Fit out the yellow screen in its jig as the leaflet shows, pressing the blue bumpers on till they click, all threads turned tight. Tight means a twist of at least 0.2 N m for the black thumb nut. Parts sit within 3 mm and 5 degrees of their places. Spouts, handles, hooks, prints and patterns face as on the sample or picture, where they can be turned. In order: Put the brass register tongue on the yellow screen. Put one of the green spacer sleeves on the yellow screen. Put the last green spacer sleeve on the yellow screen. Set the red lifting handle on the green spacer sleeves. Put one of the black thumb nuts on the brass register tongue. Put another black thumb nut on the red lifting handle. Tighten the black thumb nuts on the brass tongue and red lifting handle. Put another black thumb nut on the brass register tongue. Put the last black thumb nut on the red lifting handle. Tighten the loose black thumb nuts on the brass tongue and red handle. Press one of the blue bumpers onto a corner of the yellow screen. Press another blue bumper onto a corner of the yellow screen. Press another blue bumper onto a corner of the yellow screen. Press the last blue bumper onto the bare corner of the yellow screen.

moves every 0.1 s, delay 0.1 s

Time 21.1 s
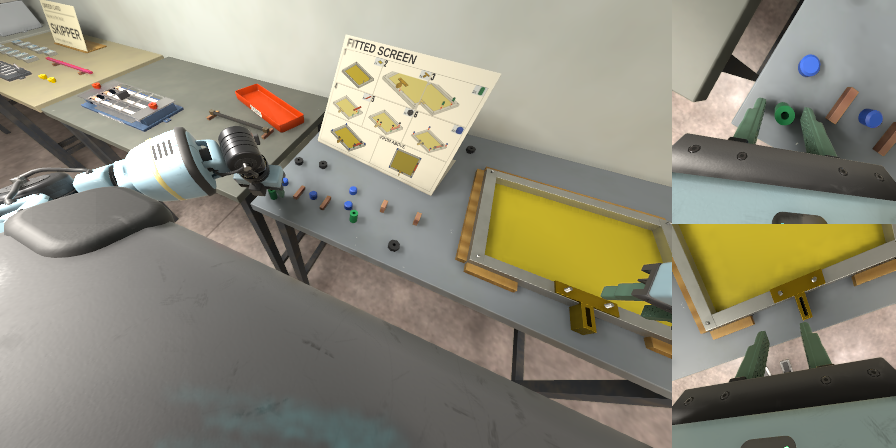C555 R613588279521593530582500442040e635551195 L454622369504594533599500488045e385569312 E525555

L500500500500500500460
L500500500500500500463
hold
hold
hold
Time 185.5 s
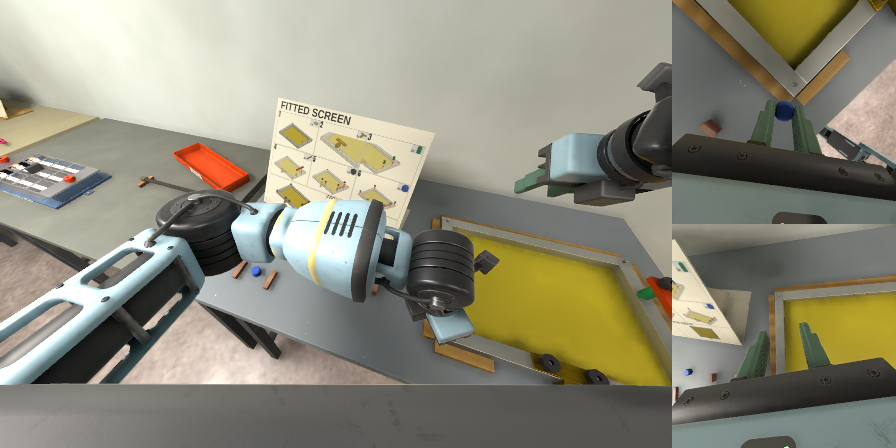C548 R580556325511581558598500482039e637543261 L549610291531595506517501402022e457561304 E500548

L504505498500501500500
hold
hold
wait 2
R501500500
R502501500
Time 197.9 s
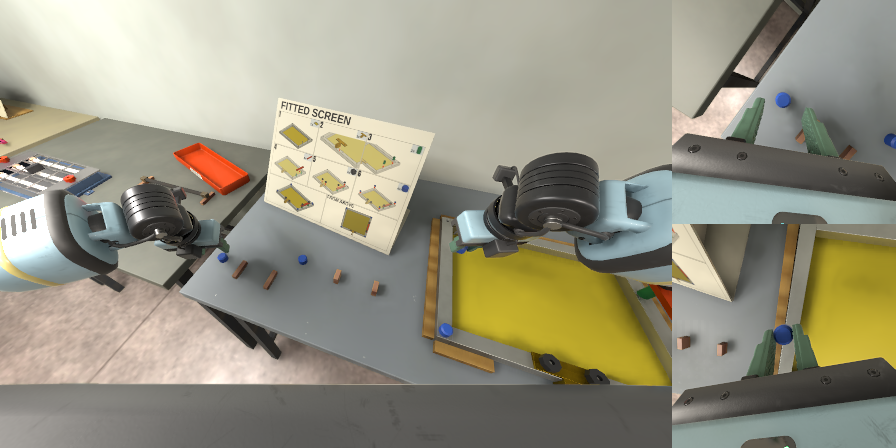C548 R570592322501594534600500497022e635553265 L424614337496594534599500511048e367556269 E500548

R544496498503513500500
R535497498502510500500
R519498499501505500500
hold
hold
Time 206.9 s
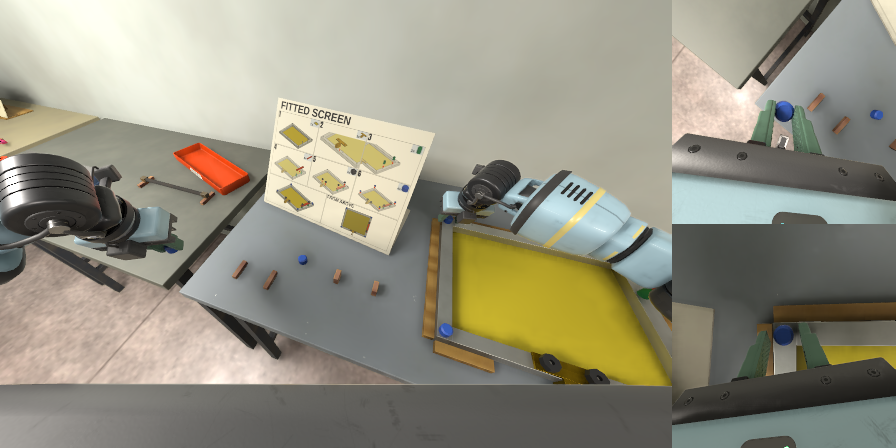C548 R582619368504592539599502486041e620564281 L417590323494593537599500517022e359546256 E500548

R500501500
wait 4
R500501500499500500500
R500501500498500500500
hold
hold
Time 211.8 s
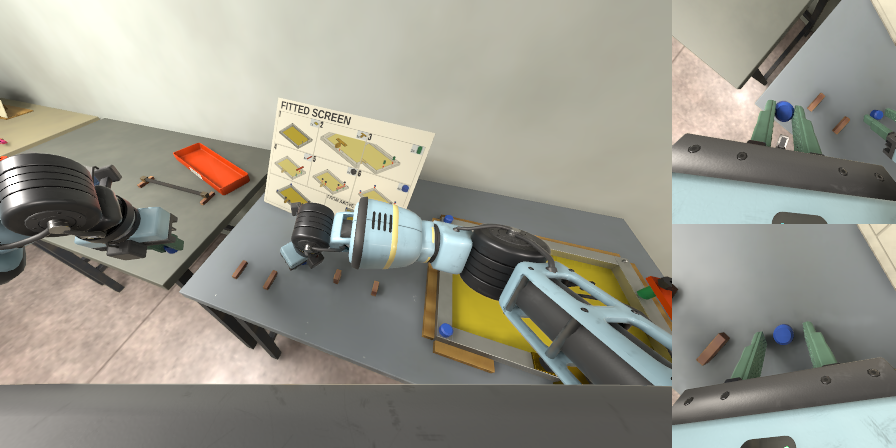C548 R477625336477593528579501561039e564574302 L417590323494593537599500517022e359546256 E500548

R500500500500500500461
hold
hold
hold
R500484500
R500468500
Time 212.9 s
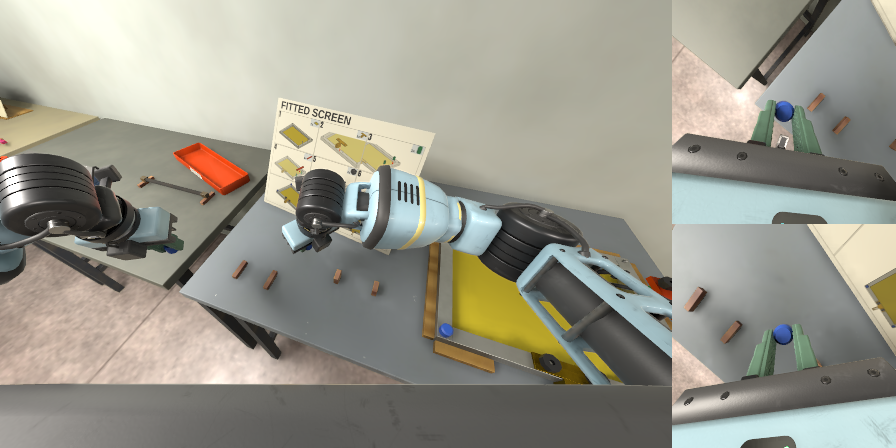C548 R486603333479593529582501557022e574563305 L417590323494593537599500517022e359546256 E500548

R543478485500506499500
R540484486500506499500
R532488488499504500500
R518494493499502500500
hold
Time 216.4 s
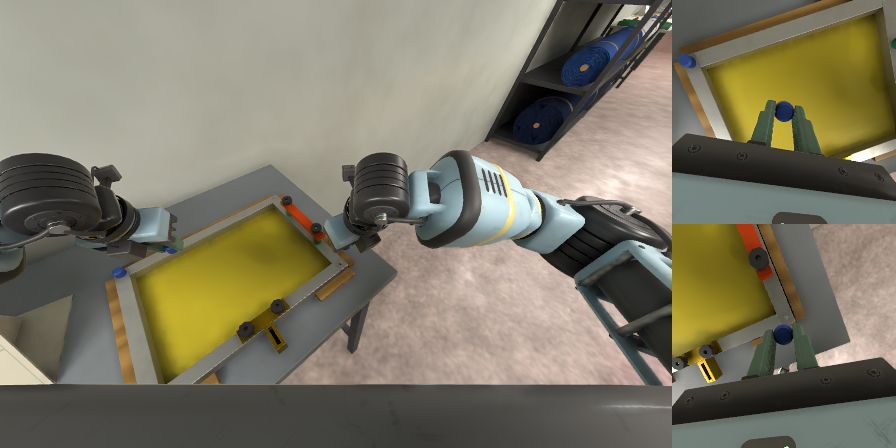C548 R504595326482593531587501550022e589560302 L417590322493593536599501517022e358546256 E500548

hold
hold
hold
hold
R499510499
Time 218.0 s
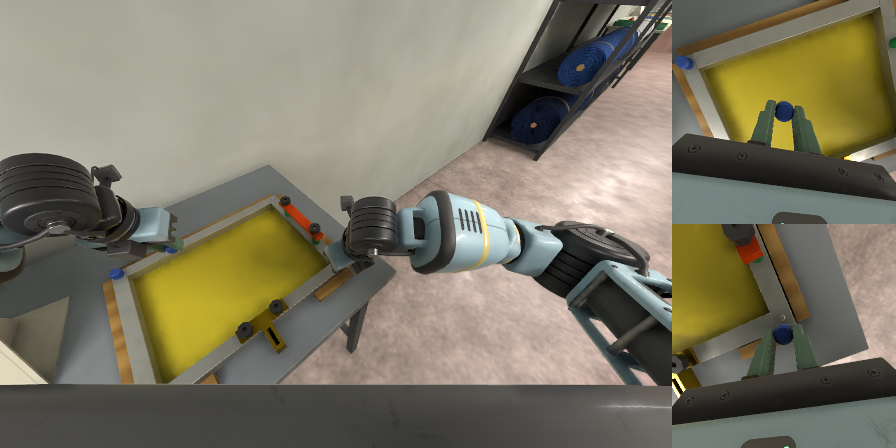C548 R503612326481593531587501550022e589569299 L417590323494593537599500517022e359546256 E500548

R494509511
R496508507
R498505503
hold
hold
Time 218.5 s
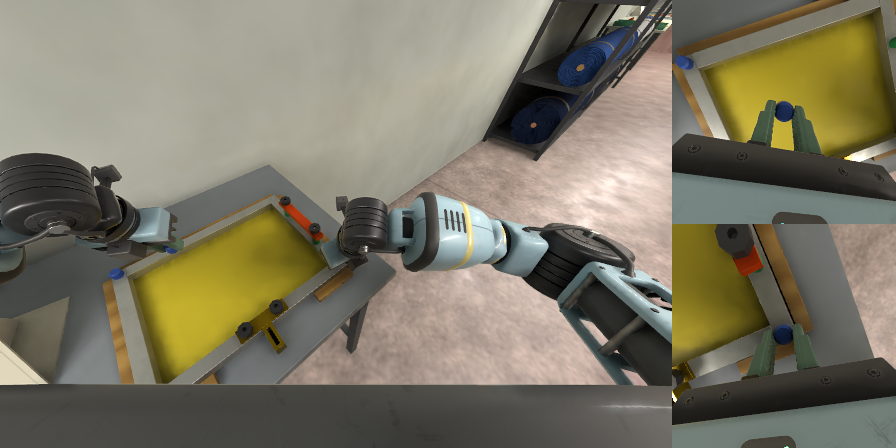C548 R501616330481593531587501550022e587571299 L417590322494593537599500517022e359546256 E500548

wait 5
R500500501
R500501501500499500500
R499503500
R500505500
R500506500
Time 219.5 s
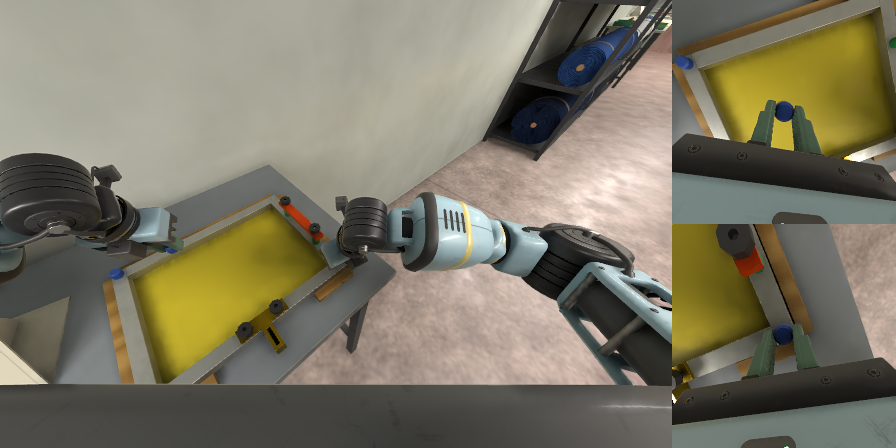C548 R501616330481593531586501551022e587571299 L417590322494593537599500517022e359546256 E500548

R500506500
R500506500
R500508500
R500511500
R500513500
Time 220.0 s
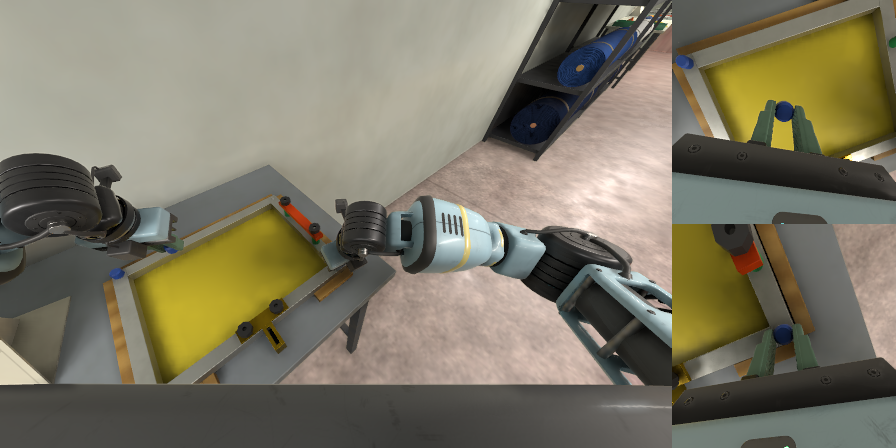C548 R501617331481593531586501551022e587572299 L417590323494593537599500517022e359546257 E500548

R500514501
R500510501
R500513501
R500515501
R500518501
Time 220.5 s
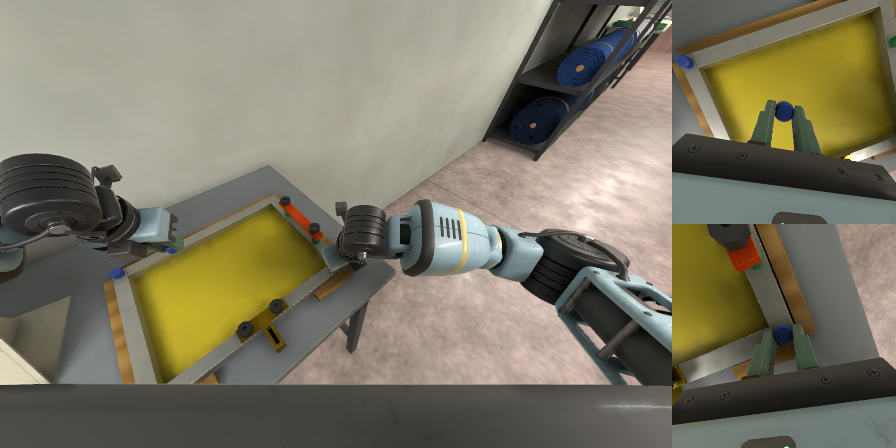C548 R501619331480593532586501551022e587573299 L417590323494593537599500517022e359546257 E500548

R500520501
R500523501
R500501501499500499500
R500501501498500499500 L499501503
hold
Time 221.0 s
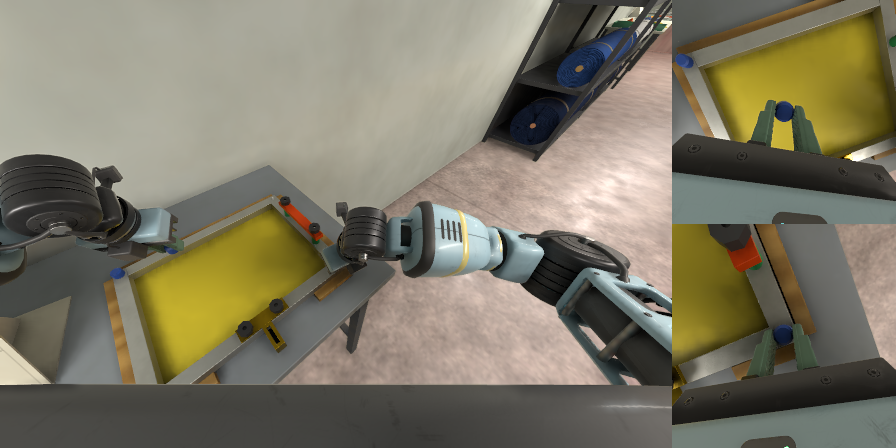C548 R501619330480593532586501551022e588573298 L417591322494593536599500517022e359546256 E500548

hold
hold
hold
R500501499499500499519
hold
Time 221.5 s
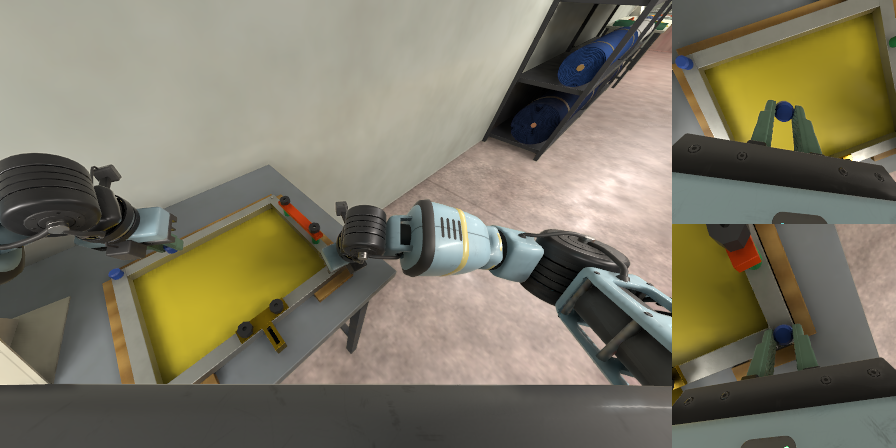C548 R501619331481593532586500551028e587573298 L417590322494593537599500517022e359546256 E500548

hold
L500501500
R500501499
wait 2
R500487500 L507501514500501500500
R500472500 L513502529499503500500
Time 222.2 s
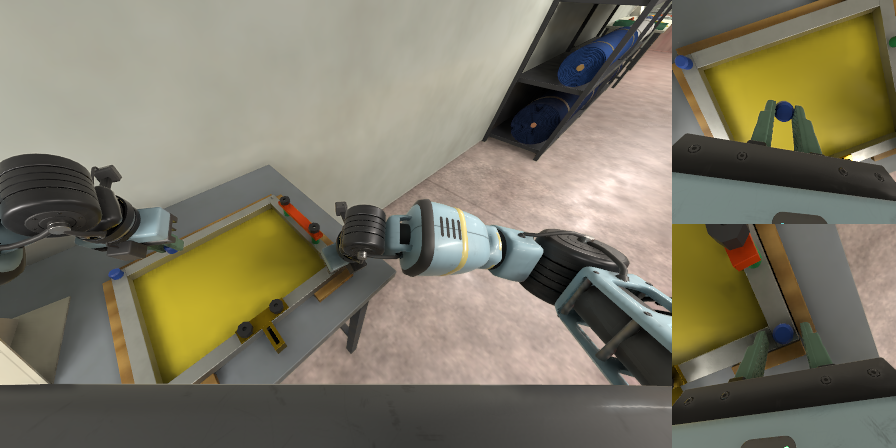C548 R501619330481593531586501551041e587572299 L417591323494593537599500517022e360547258 E500548

R502462501499501500500 L518503540499504500500
R508461500499502500500 L521503546499505500500
R518464498499505500500 L523503548500505500500
R529470497499507499500 L523503549500505500500e529502538
R540478496499510499500 L523503549500505500500e531500536
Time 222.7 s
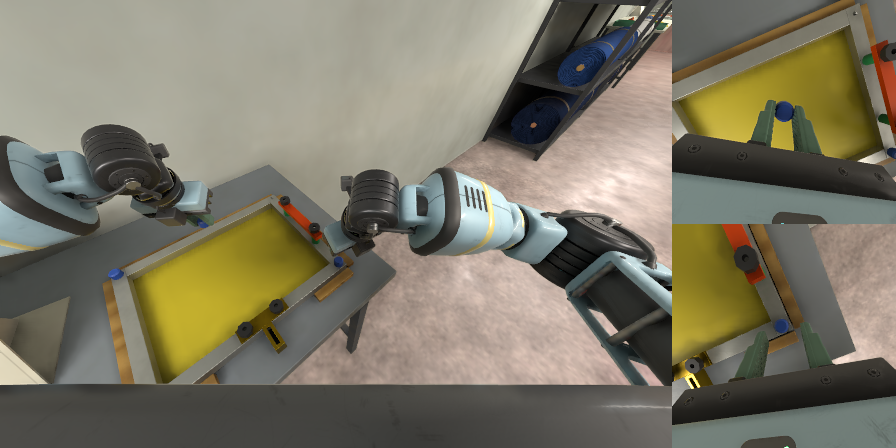C548 R507600330483594531589501546041e592563300 L428592346497594535600500508022e373550279 E500548

R548485496499512500500 L523503550500505500500e533500534
R551491495499513500500 L523505549500505500500
R552494494499513499500 L522506549500505500500
R552496494500513499500 L521510548500505500500
R553497494500513499500e539491472 L521516546500504500500
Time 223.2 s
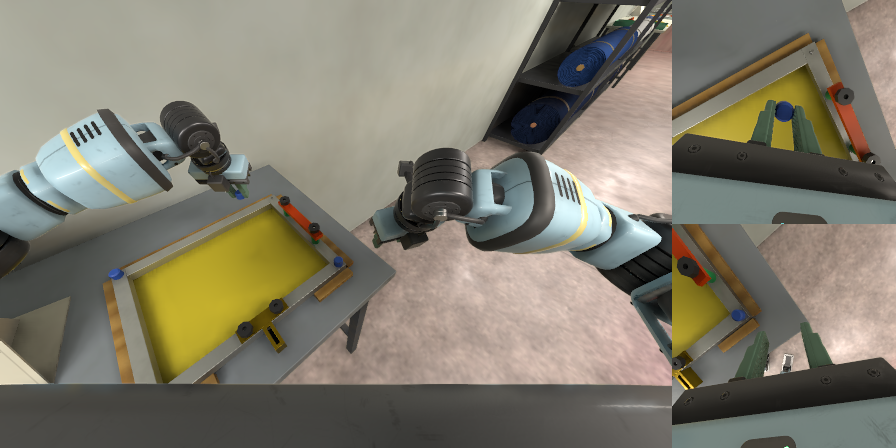C548 R533593327491594533597500525041e613560289 L440595372500594533600500499022e393551296 E500548

R553498494500513500500 L518523538501504500500
R553497495500513500500 L513529530501503500500
R552497494500512499500 L507533519501502500500
R552497494501512499500 L504532510
R551498495501513500500 L500521504
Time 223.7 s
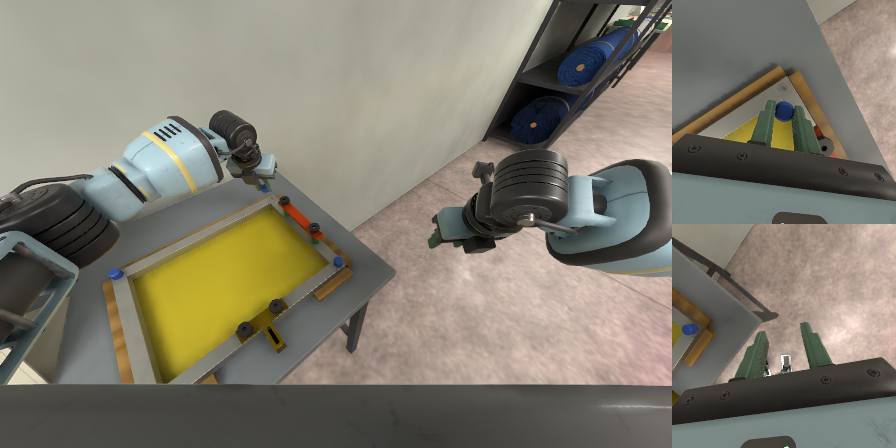C548 R561592324500594535600500502041e631555270 L448609388502594533600500494022e409557303 E500548

R549497495501512500500 L500507501500500500500
R543497495502510499500
R533499496501508499500 L500500500
R518499498500505500500
R506500500
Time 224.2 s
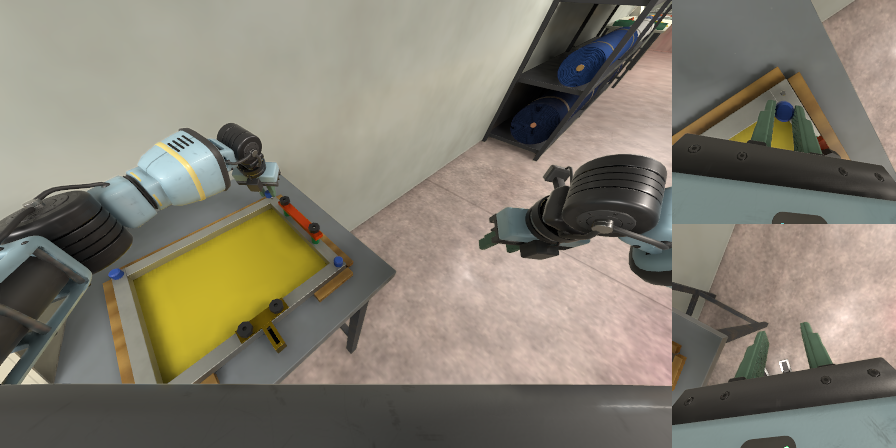C548 R583590322507593537599500483041e640551254 L448613389502594533600500493022e409558303 E500548

hold
hold
hold
hold
L499504507
L499507513
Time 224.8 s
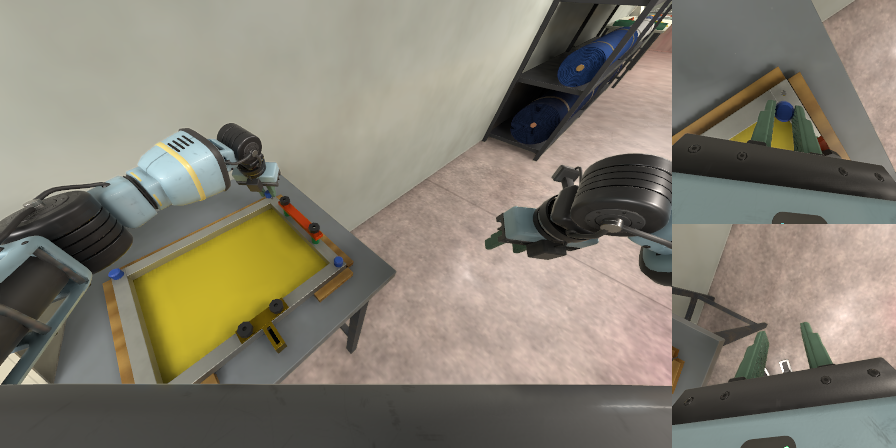C548 R584590321507593536598500482041e640551254 L448613390502594533600500494022e411558304 E500548

L500509512
L500508509
L500506504
L500502501
hold
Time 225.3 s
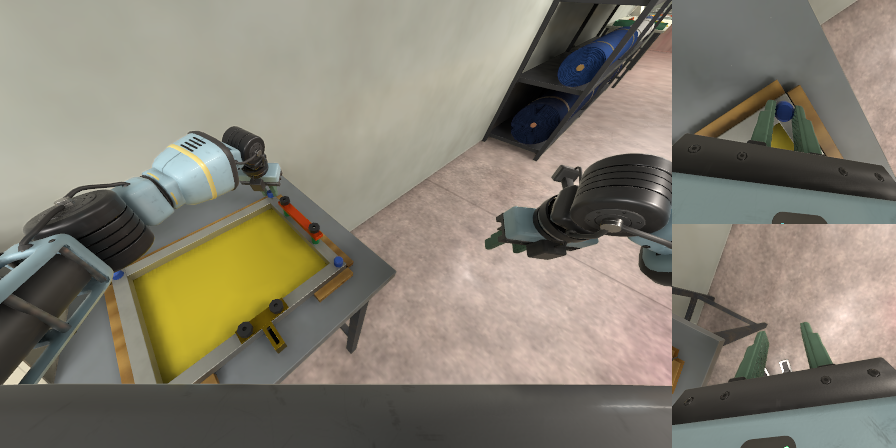C548 R584590321507593536598500482041e640551254 L448617394502594533600500493022e416559305 E500548

hold
L500501500
L500502500
L500503500
L500505500
L500506500
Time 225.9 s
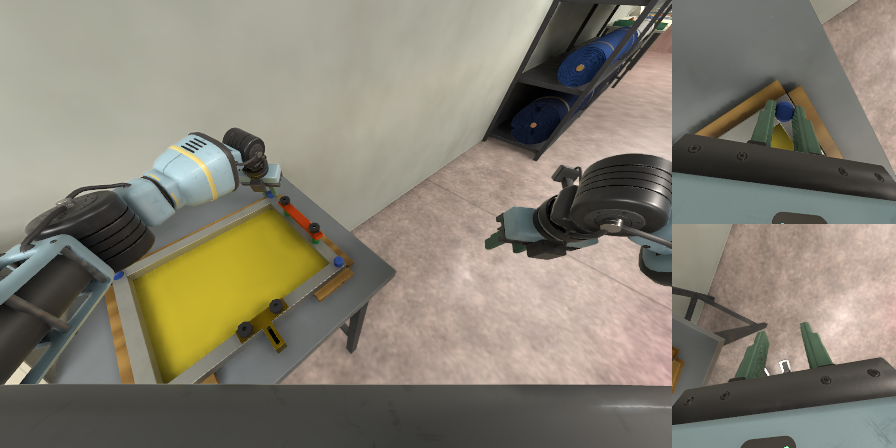C548 R584590321507593536598500482041e640551254 L448618394502594533600500493022e417559305 E500548

L500506500
L500505500
L500506500
L500506500
L500508500
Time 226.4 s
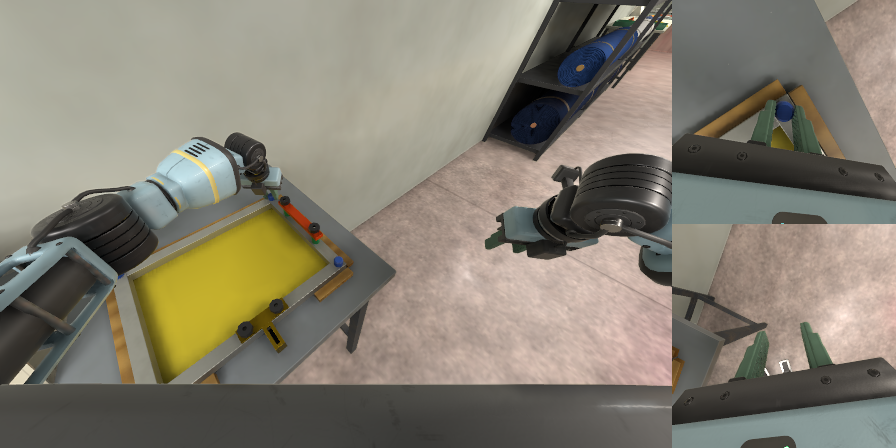C548 R584590322507593536598500482041e640551255 L448620394502594534600500493022e417561305 E500548

L500510500
L500513500499500500500
L500515500
L500518501
L500520501
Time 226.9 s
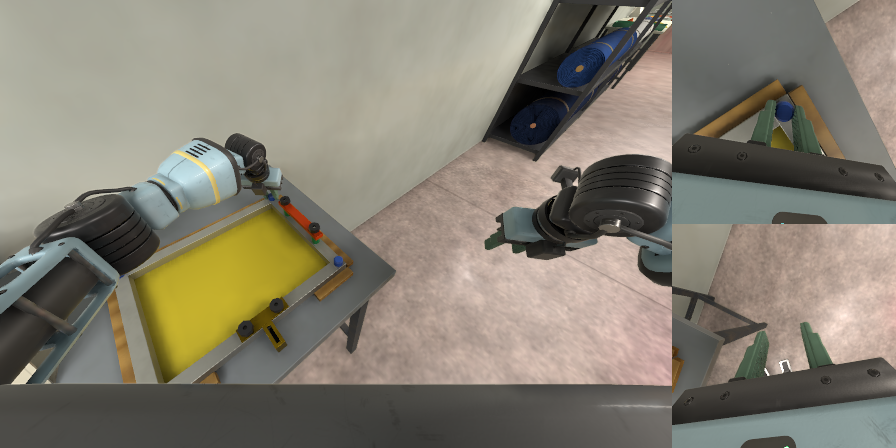C548 R584591322507593536598500482041e640551255 L448620395502594534600500494022e418561306 E500548

L500523501
L500525501
R499502504 L500503503499500500500
L500503502
R500499503
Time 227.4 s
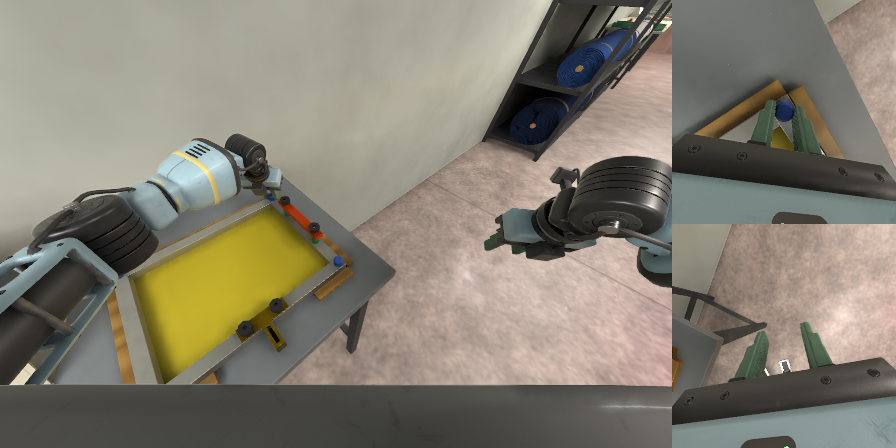C548 R584591321507593536598500482041e640551254 L448620394502594534600500494022e417560305 E500548

hold
hold
hold
L500501501
hold
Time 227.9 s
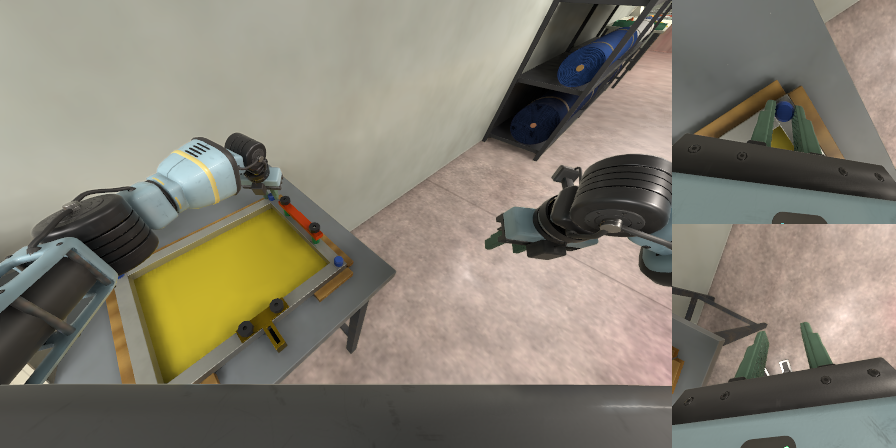C548 R584591322507593536598500482041e640551254 L448620394502594534600500494022e417561305 E500548

hold
hold
L500500500
hold
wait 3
L500500500500500500520
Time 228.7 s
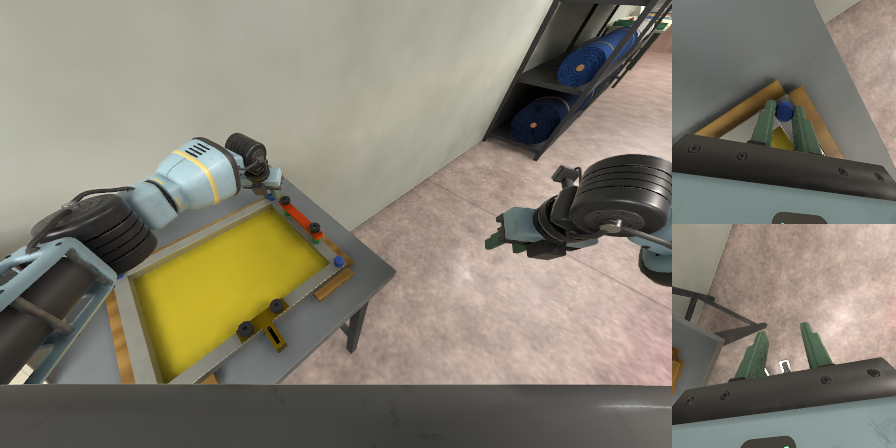C548 R584591321507593536598500482041e640551254 L448620394502594534600500494022e417560305 E500548

hold
L500501500
hold
hold
hold
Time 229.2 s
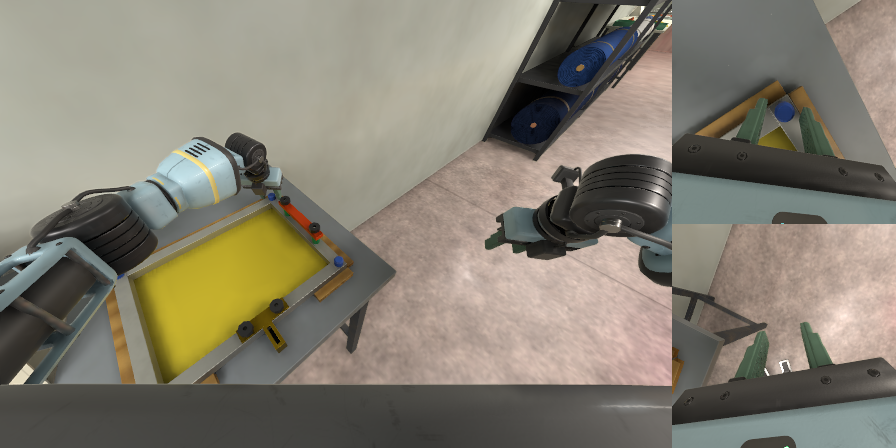C548 R584591321507593536598500482041e640551254 L448620394502594534600500494042e417560305 E500548

L500486499499500499500
L500471499
L498460497
L498460493499499500500
L495458486
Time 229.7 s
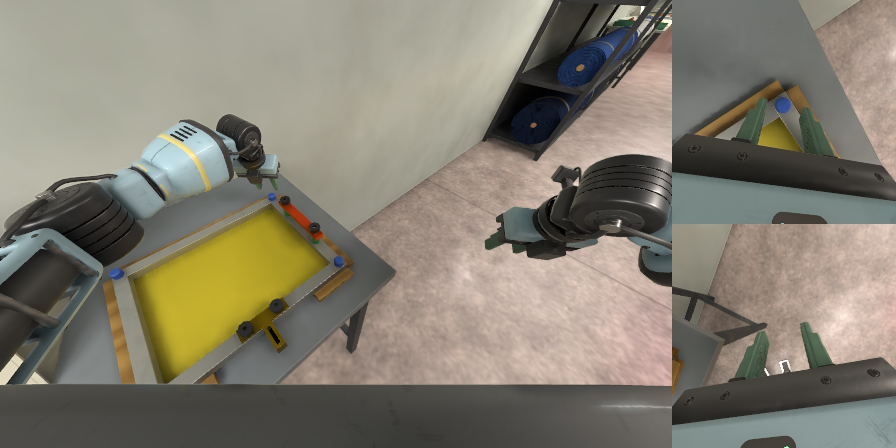C548 R584591322507593536598500482041e640551254 L447605393502594533600500494042e413554305 E500548

L494460478500498500500
L490463470500497500500
L489466465500496500500
L489471465500496500500
L491479470500497500500
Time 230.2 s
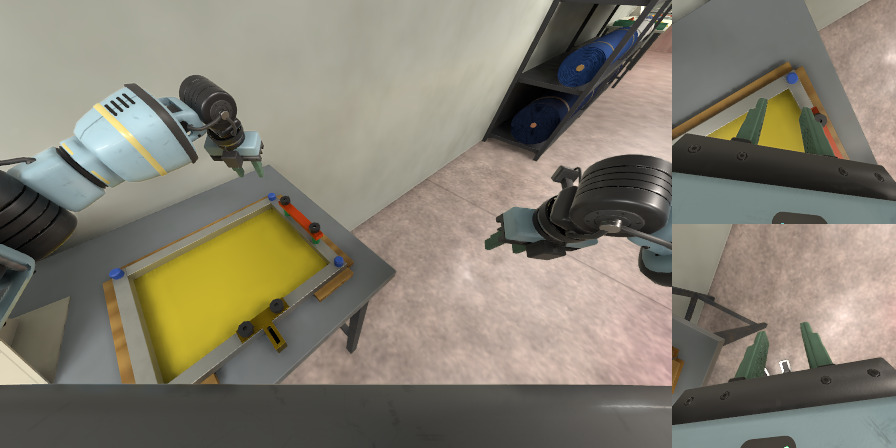C548 R584591322507593536598500482041e640551254 L442585377500594534600500500042e396547298 E500548

L494489482
L498497494
hold
hold
hold
